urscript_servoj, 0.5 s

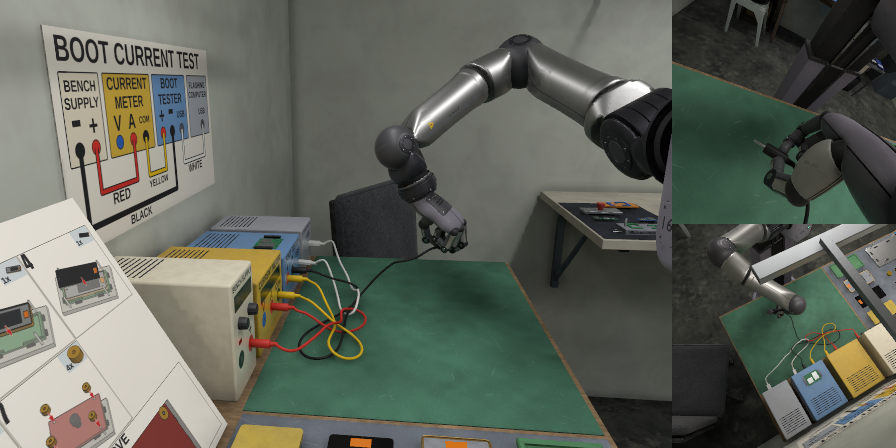R joints 152 63 9 115 122 86 68, 308 -315 917, -1 -35 -94, -80 56 -20, 1, tips 15 28 90, 16 46 91, 5 38 52, -8 36 47. Torso joints 756. Base. Camera 557 522 1200, -8 -96 -26, -100 8 -1
servoj([2.6614, 1.0940, 0.1526, 2.0148, 2.1325, 1.4942, 1.1796])
rq_move(251)
set_thumb([0.015, 0.028, 0.090])
set_index([0.016, 0.046, 0.091])
set_middle([0.005, 0.038, 0.052])
set_ring([-0.008, 0.036, 0.047])
set_torso([0.756])
set_base([0.000, 0.000, 0.0000])

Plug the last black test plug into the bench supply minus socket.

servoj([2.4083, 0.7957, 0.4541, 2.0492, 2.0452, 1.4274, 0.8632])
rq_move(255)
set_thumb([0.017, 0.048, 0.078])
set_index([0.020, 0.027, 0.078])
